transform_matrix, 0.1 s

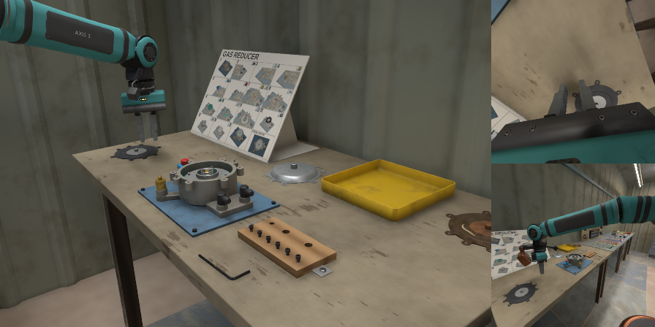R 740 217 74, 0 -1 -100, -86 51 -1, 23. Base. Camera 194 -791 383, 62 70 -34, 74 -67 -5
matrix: -0.515 -0.857 0.001 0.740 -0.857 0.515 -0.009 0.217 0.007 -0.006 -1.000 0.074; gripper: 0.023
base: 0.000 0.000 0.000

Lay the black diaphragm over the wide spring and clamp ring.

matrix: -0.280 -0.960 -0.001 0.751 -0.960 0.280 0.001 0.298 -0.001 0.001 -1.000 0.056
